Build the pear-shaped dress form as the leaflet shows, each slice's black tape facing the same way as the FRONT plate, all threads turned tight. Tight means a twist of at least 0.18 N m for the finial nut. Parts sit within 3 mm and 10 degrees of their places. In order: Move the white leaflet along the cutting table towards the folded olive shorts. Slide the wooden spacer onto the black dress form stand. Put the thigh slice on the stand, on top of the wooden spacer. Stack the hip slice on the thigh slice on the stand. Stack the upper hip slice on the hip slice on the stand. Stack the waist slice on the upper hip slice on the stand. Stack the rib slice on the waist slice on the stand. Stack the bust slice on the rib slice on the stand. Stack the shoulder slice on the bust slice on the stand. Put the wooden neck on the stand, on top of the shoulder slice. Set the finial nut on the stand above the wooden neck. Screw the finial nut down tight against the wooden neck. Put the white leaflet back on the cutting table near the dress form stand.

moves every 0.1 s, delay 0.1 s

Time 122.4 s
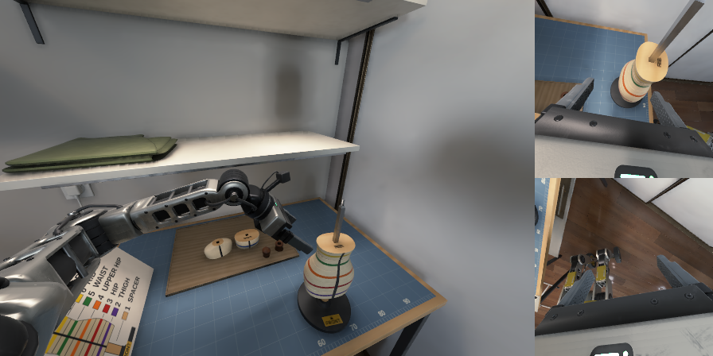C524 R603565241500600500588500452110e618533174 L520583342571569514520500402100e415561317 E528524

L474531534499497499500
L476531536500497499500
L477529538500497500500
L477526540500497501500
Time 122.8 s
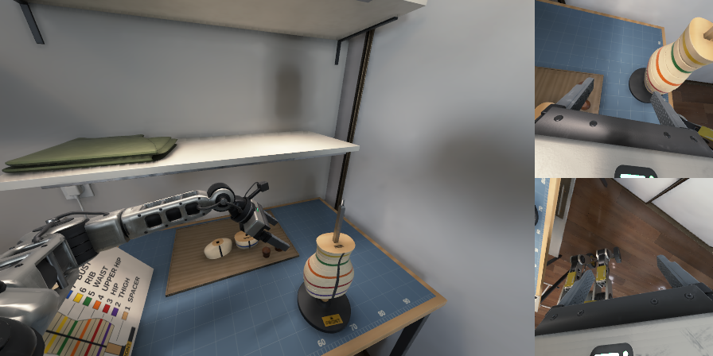C524 R603566241500600500588500452110e618533174 L509596357571569516523499403100e408562312 E528524

L476522540501497500500
L473519540501497500500
L469515540500497501500
L468513540500498501500
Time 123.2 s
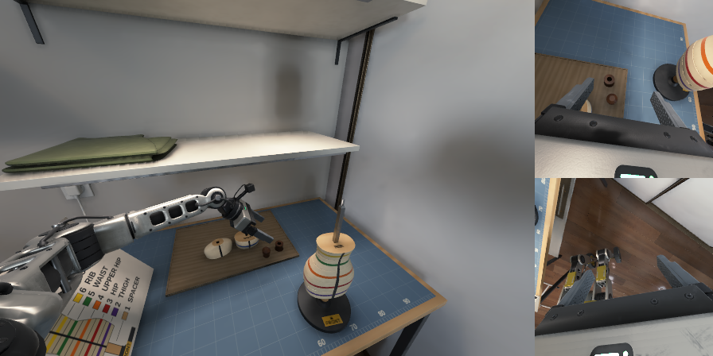C524 R603566241500600500588500452110e618533174 L498605374570569519527499404100e409565312 E528524

L470513537501498501500
L472516533501498501500
L477520526
L483522518
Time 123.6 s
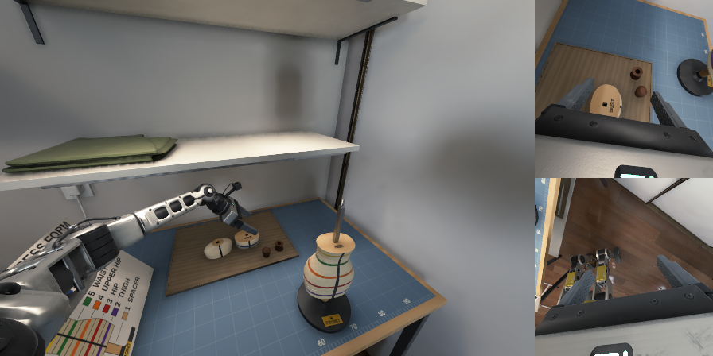C524 R603566241500600500588500452110e618533174 L484612390569569521529500404100e415568314 E528524

L490521510
L495517505
L499510502
hold
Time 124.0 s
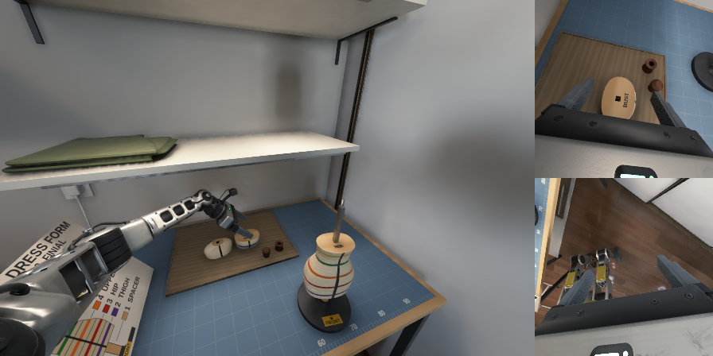C524 R603566241500600500588500452110e618533174 L482619393569569521530500404100e418570315 E528524

hold
L499500500
hold
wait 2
L500510500500499500486
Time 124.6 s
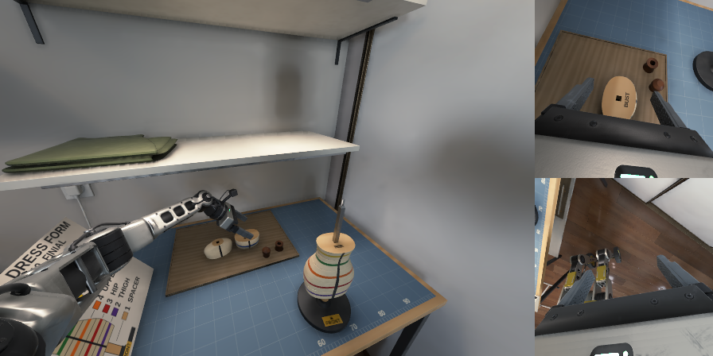C524 R603566241500600500588500452110e618533174 L482619393569569521530500405100e418571315 E528524

L500521500500498500500
L500528500
L500528500500499500500
L500524500
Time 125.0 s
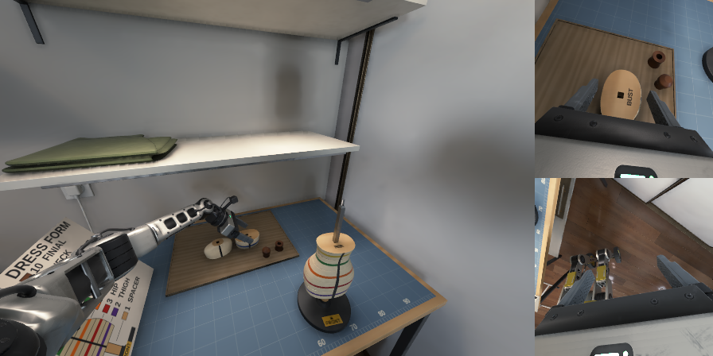C524 R603566241500600500588500452110e618533174 L481628393568569523531500405086e421573314 E528524

L500517500
L500508500
hold
L500500500
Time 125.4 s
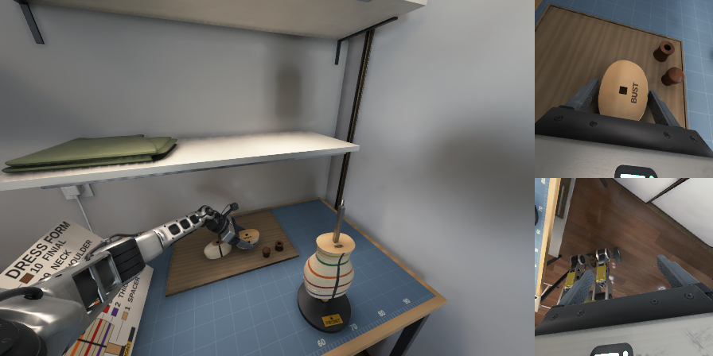C524 R603566241500600500588500452110e618533174 L481634393568569523532500405086e424577314 E528524

L500500500500500500460
L500500500500500500460
L500500500500500500460
L500500500500500500490
L500500500500500500490
L500500500500500500490
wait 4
L500492500
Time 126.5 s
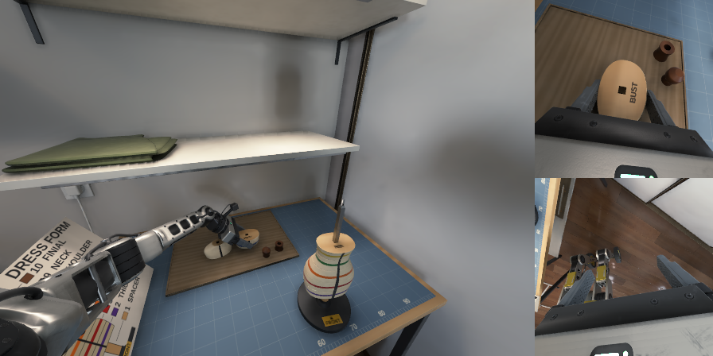C524 R603566241500600500588500452110e618533174 L481634393568569523532500405075e424577314 E528524

L500483499
L500473499
L502467496
L508463487
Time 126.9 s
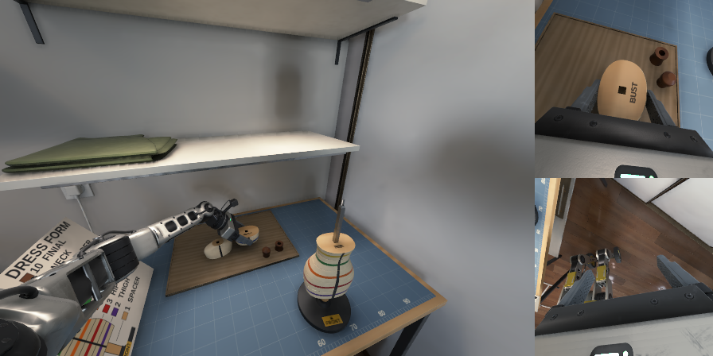C524 R603566241500600500588500452110e618533174 L481628393568570523532500405075e420574314 E528524

L515464477501500500500
L521468467501500499500
L525470462501500499500
L527472459501500499500
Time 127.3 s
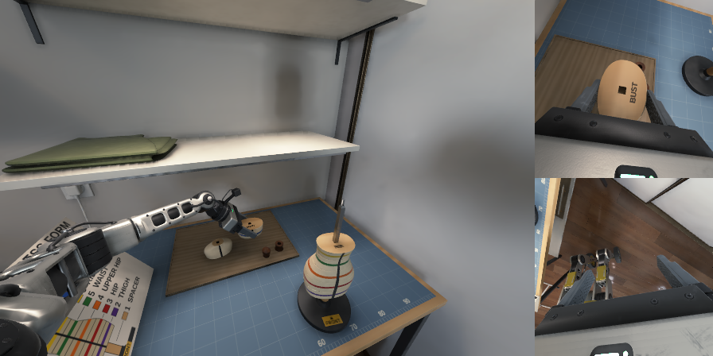C524 R603566241500600500588500452110e618533174 L488612382568569524533501405075e408565310 E528524

L528471459501500499500
L527469461501500499500
L525465465501500499500e495486501
L523460468
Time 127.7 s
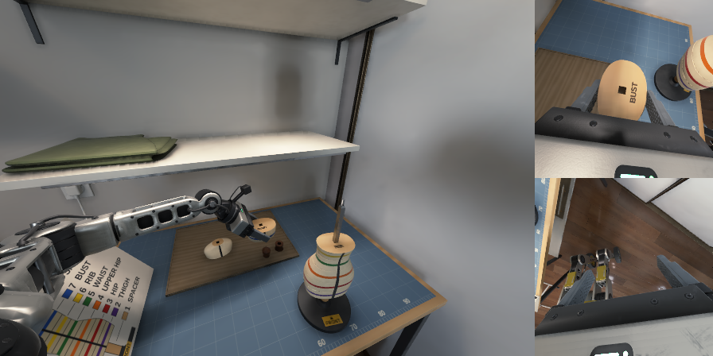C524 R603566241500600500588500452110e618533174 L498601367568568526533503406075e404561309 E528524

L520457472500500500500
L517453477
L514450481
L511447487499501500500
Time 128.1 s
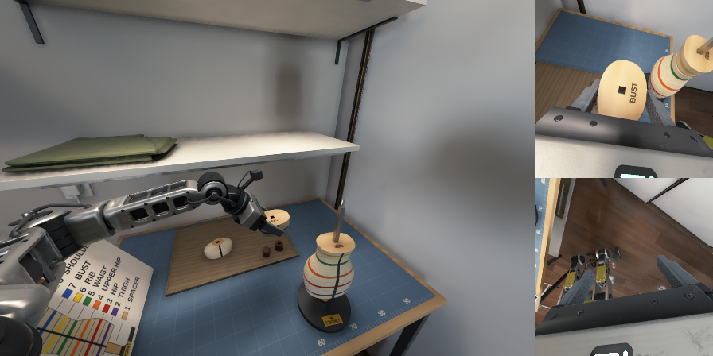C524 R603565241500600500588500452110e618533174 L507582355568568527534504406075e404556311 E528524

L510447492498501500500
L510447496498503500500
L510450499498505500500
L510457502498507500500
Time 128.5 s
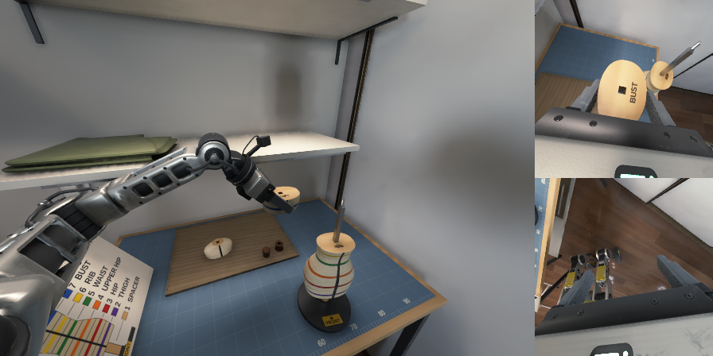C524 R603565241500600500588500452110e618533174 L511560350569569524532502405075e411552317 E528524

L510464504499508500500
L509473505500508500500
L507480504500507500500
L503490503500504500500
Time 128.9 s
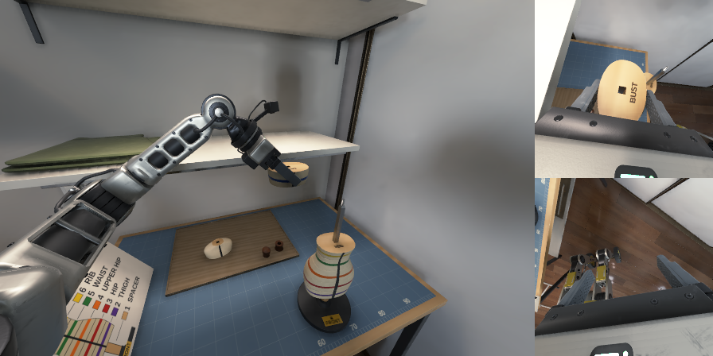C524 R603565241500600500588500452110e618533174 L515544352571569515521500402075e422548323 E528524

L501497501
L500500500
hold
hold
L507499495
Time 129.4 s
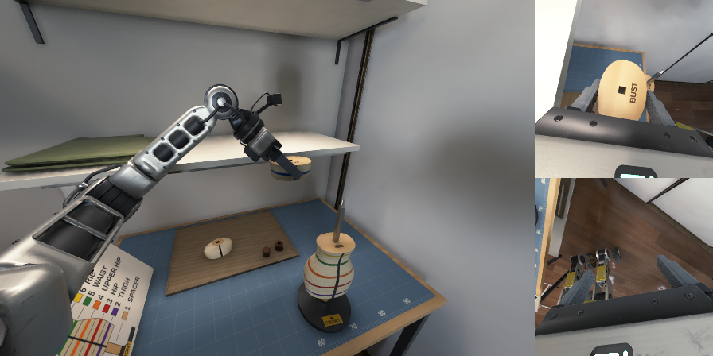C524 R603565241500600500588500452110e618533174 L516541352571569512517500401075e424547324 E528524

L514499489
L522499484500501501500
L527499481
L532499476501501500500
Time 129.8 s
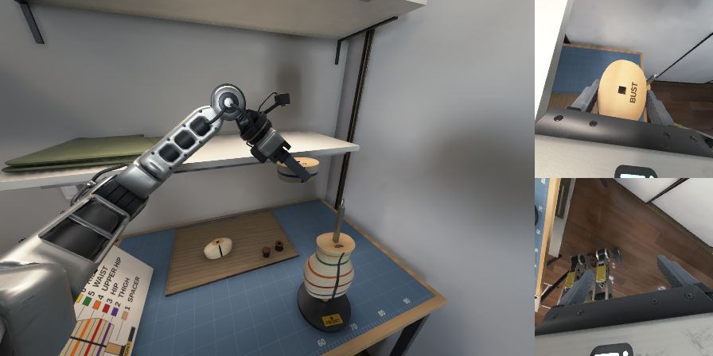C524 R603565241500600500588500452110e618533174 L522541348571570512517500401075e428546326 E528524

L534500474501501499500
L531501477
L527502481500501500500
L520504485
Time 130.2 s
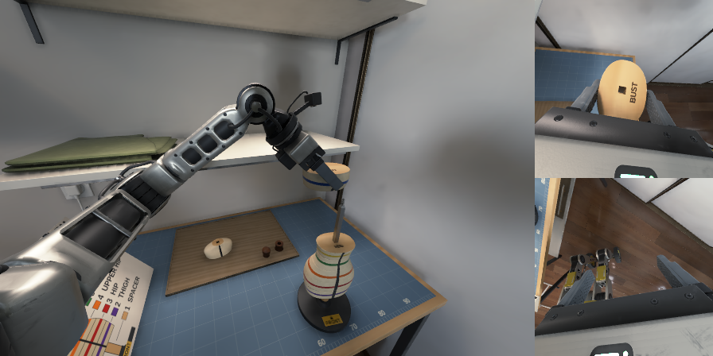C524 R603565241500600500588500452110e618533174 L535541338571569512516501401075e438546328 E528524

L515504488500501500500
L510504492
L507505495
L504507497
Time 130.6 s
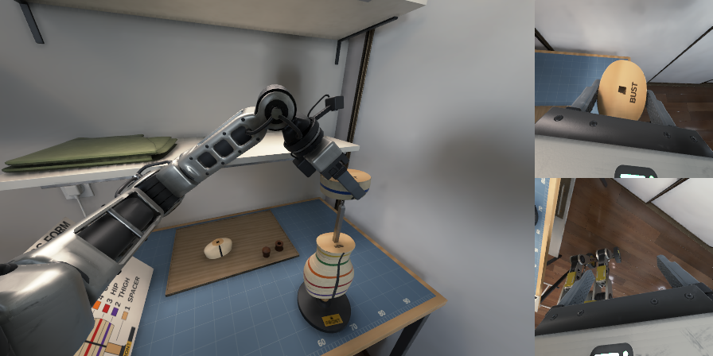C524 R603565241500600500588500452110e618533174 L542543333571570511514501401075e444546329 E528524

L502508498
L500509499
L499509501
L500510501
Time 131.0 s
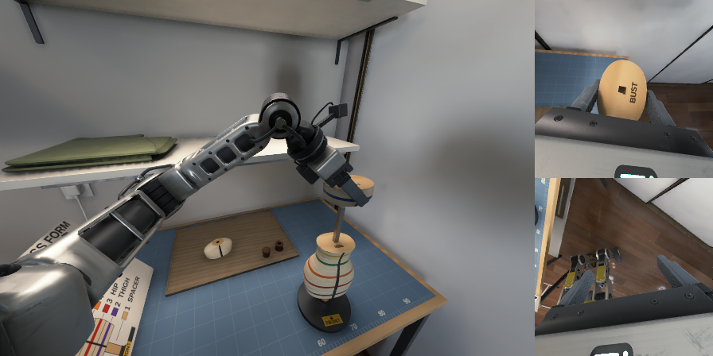C524 R603565241500600500588500452110e618533174 L543546332571570511514501401075e444547329 E528524

L500513500
L500515500
L500515500
L500520500
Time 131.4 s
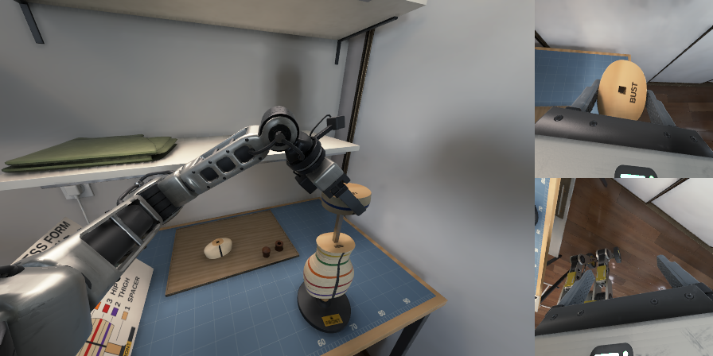C524 R603565241500600500588500452110e618533174 L543552332571570511514501401075e442551329 E528524

L500526501
L500531501e490512496
L501535501
L501534501
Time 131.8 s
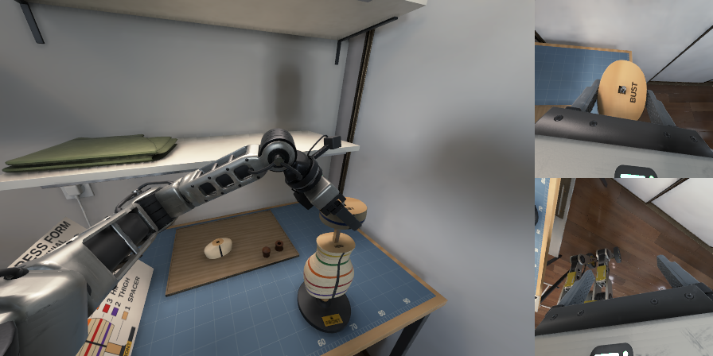C524 R603565241500600500588500452110e618533174 L543562332571570511514501401075e440555327 E528524

L501529501
L501522501
L501516501500500500519
L501508501
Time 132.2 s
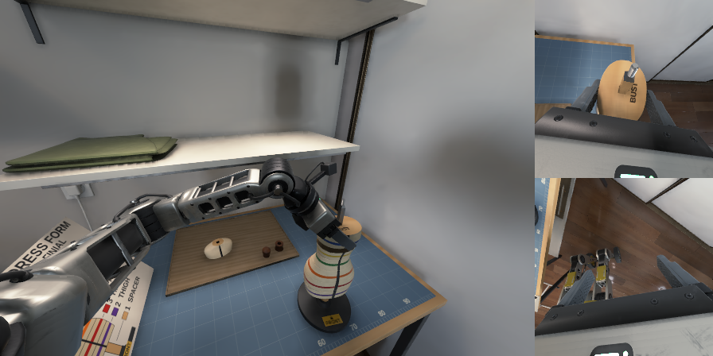C524 R603565241500600500588500452110e618533174 L543574332571570511514501401075e437561326 E528524

hold
L500500500
hold
hold
L493493499
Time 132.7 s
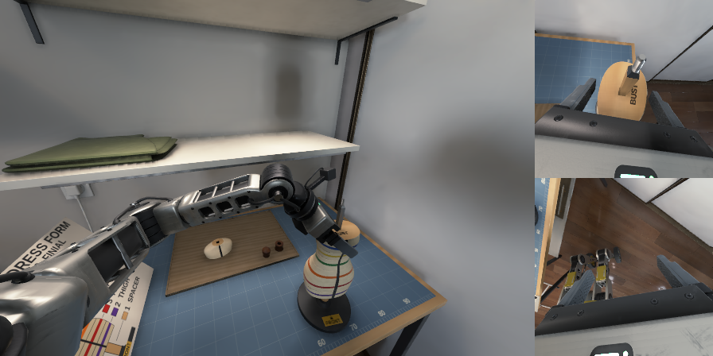C524 R603565241500600500588500452110e618533174 L543576332571570511514501401094e436562325 E528524

L485485498
L478478497
L473478495500501501500
L469494495498505504500
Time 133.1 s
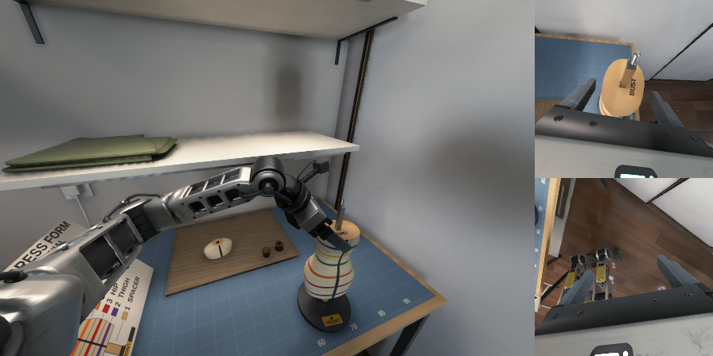C524 R603565241500600500588500452110e618533174 L536569331571570511514501401094e429558324 E528524

L465515495497509507516
L463532498496512508500
L462538501495512507500
L462539506497512504500
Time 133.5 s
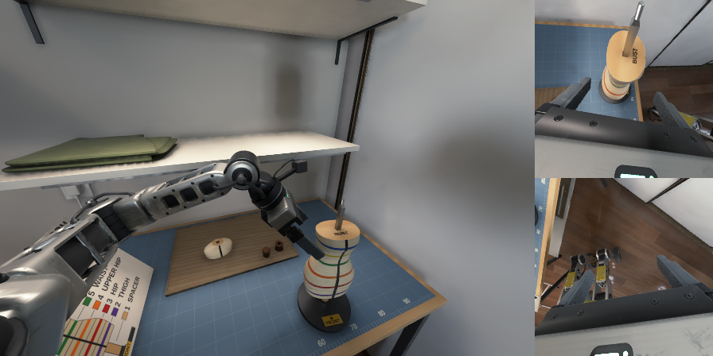C524 R603565241500600500588500452110e618533174 L523575330566575501503498400110e420557321 E528524

L462538511501511502500
L464536519505509501500
L467535526509507502500
L469535531511505505500
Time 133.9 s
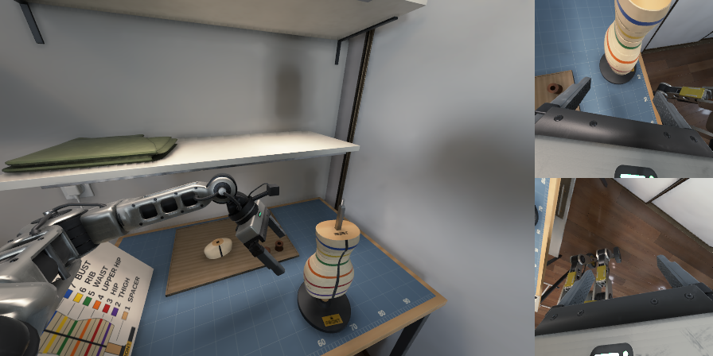C524 R603565241500600500588500452110e618533174 L507591334562578491488499401110e407558313 E528524

L469536534512504509500
L468534534512505512500
L465532533511508514500
L462530531509511515500
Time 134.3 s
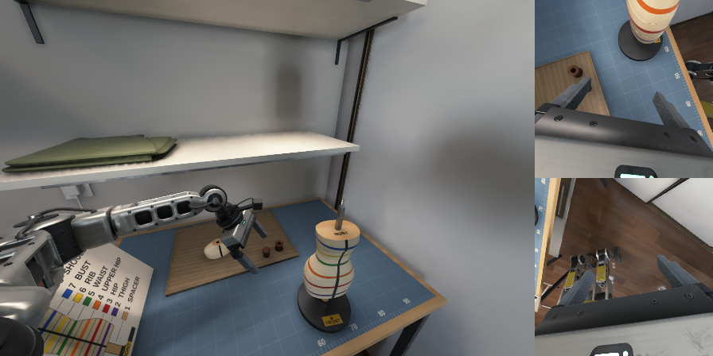C524 R603565241500600500588500452110e618533174 L492608350550586501477515404110e404559310 E528524

L460526531507513516500
L457522531505516517500
L457519532504518516500
L458515532503519516500
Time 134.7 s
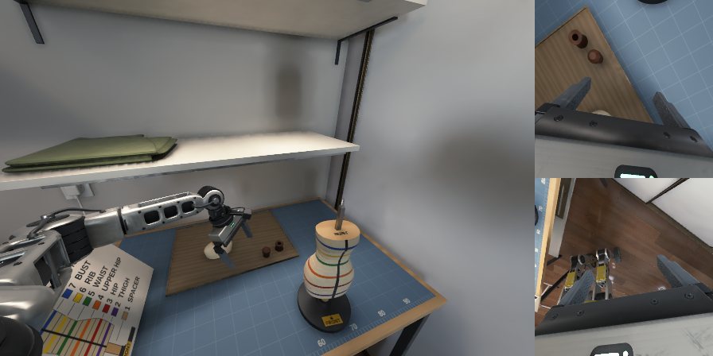C524 R603565241500600500588500452110e618533174 L477617362532595502457516411110e407560312 E528524

L460510531502519516500
L466505529502516514500
L472502526501512512500
L479499521501509510500
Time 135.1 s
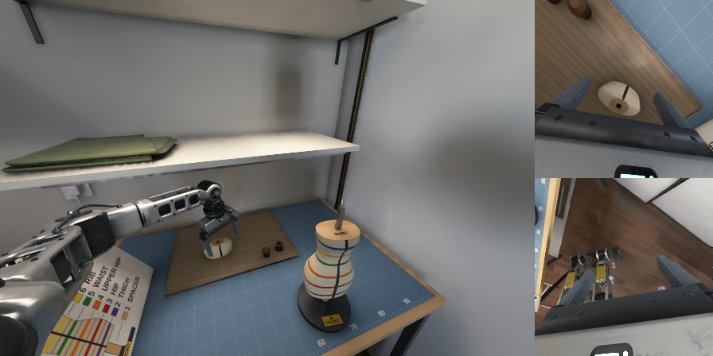C524 R603565241500600500588500452110e618533174 L458622377509600499431505428110e416560318 E528524

L485497516501507507500
L492497509501504504500
hold
hold
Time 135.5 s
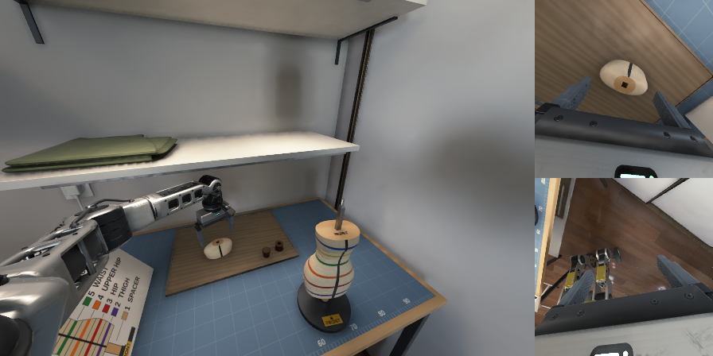C524 R603565241500600500588500452110e618533174 L453621382500600499425500434110e419560319 E528524

hold
hold
L500511500
L500522500500502500500
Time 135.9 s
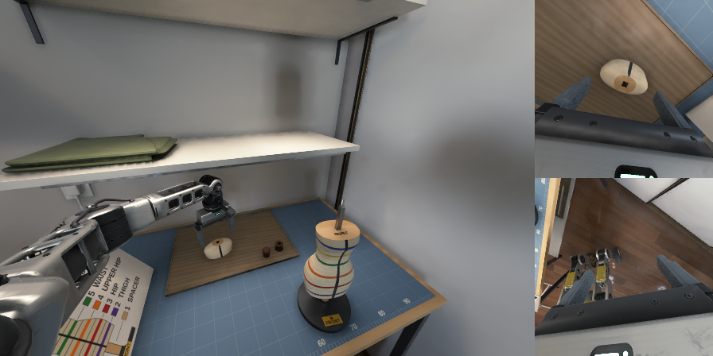C524 R603565241500600500588500452110e618533174 L453622382500600500425500434110e419560320 E528524

L501528500
L501527500
L500524500501501500500
L499517500
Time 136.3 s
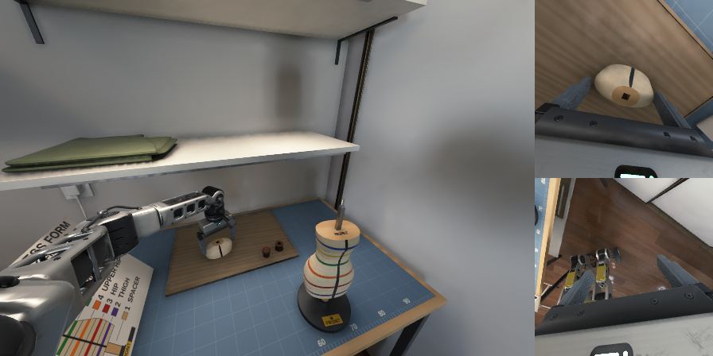C524 R603565241500600500588500452110e618533174 L453633382500600500424499435110e421563319 E528524

L501510500
L501503500500500500460
L500500500500500500460
L500499500500500500490
